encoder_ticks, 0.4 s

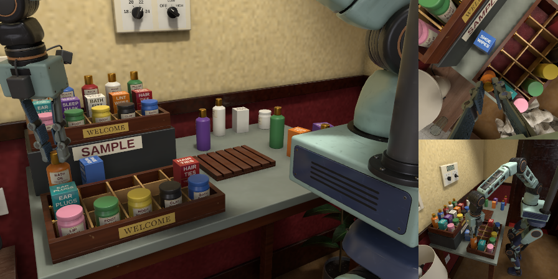R joints -54 50 6 67 -15 64 100, 407 498 948, 12 -9 -99, -59 -81 0, 21. Torso joints 377. Base. Camera -311 536 1192, 83 -45 -33, -48 -88 -2
1438,2621,2112,2813,1883,2774,3186,21,377,0,0,2048

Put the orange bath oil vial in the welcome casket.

1432,2628,2107,2818,1879,2761,3193,31,377,0,0,2048
